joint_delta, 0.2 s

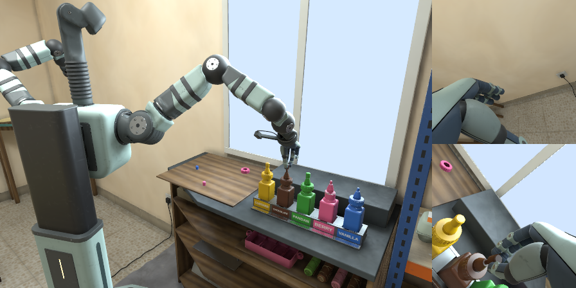R joints 156 43 -95 88 -66 -14 -33, 226 -666 203, 0 0 -100, 95 -31 0, 7, tips 12 27 105, 20 47 106, 5 47 105, -8 35 50. L joints 170 53 47 109 81 -17 -35, 440 330 394, 0 0 -100, -99 -17 0, 81, tips 13 10 103, 18 -89 104, 3 -89 105, -11 -90 102. Torso joints 703. Base. Camera -721 -682 593, 91 26 -32, 27 -96 -2

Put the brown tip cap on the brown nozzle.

R492504508501506503498493t501507498i499496499m500499500r500500500 B500500500
